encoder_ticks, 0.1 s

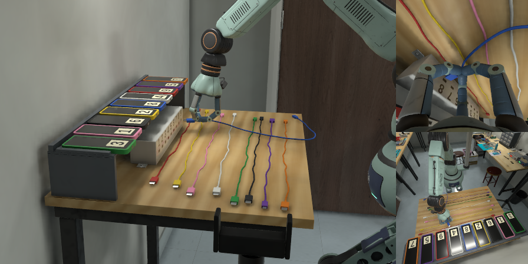R joints 18 33 91 16 38 -152, 544 -148 34, 19 6 -98, -54 84 -5, 0, tips 0 -8 134, 7 4 133, -5 4 133. Torso joints 198. Base. Camera 321 1302 474, 15 -94 -31, -99 -16 1
2249,2422,3081,2232,2482,318,0,0,-8,134,7,4,133,-5,4,133,198,0,0,2048

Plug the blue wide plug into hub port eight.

2257,2453,3022,2259,2559,273,0,0,3,125,-6,-4,121,7,-4,122,198,0,0,2048
